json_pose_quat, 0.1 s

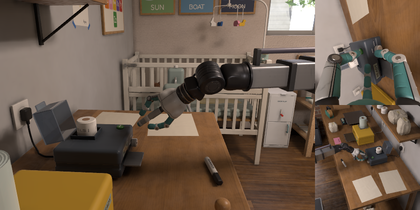R 826 54 121, 77 -22 -61, -33 68 -65, 40, tips 0 -28 147, 24 14 146, -24 14 146. Camera 722 811 408, 8 -95 -30, -100 -8 -1
{"arm": {"position": [0.826, 0.054, 0.121], "rotation": [0.361, -0.303, 0.844, -0.258], "gripper": 0.040, "thumb": [0.000, -0.028, 0.147], "index": [0.024, 0.014, 0.146], "middle": [-0.024, 0.014, 0.146]}}

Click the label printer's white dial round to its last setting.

{"arm": {"position": [0.827, 0.054, 0.096], "rotation": [0.368, -0.302, 0.840, -0.262], "thumb": [0.000, -0.028, 0.146]}}
